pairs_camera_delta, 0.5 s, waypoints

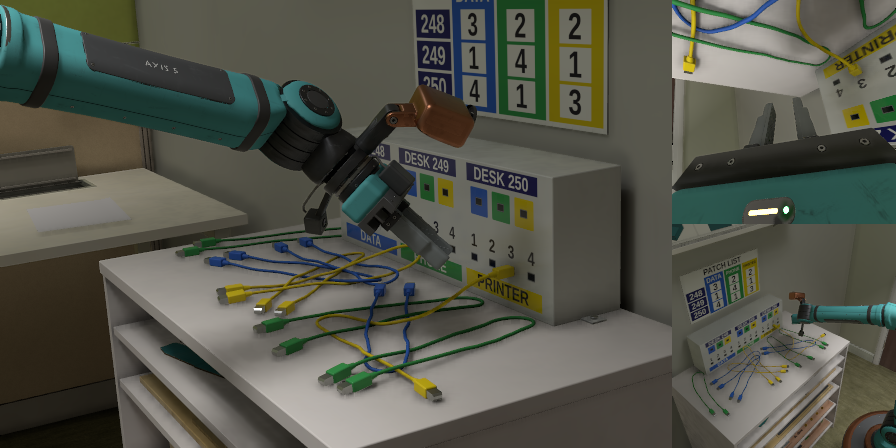R 120 34 1184, 74 67 0, 23 -25 94, 25. Camera 436, -6 -97 -24

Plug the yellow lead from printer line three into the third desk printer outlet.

position x=-33 y=+51 z=-81 rotation rx=+6.9 ry=+39.3 rz=+17.2
